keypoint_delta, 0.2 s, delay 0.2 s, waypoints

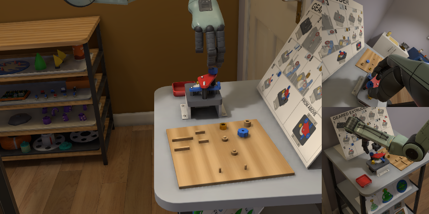R 119 336 938, 0 100 -1, 1 -1 -100, 34, tips 20 29 149, 31 82 150, 8 83 150, -13 48 80. Camera 483, -3 45 89, 100 7 0

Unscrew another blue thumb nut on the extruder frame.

R500518500498500505502500496t500500500i500500500r500500500
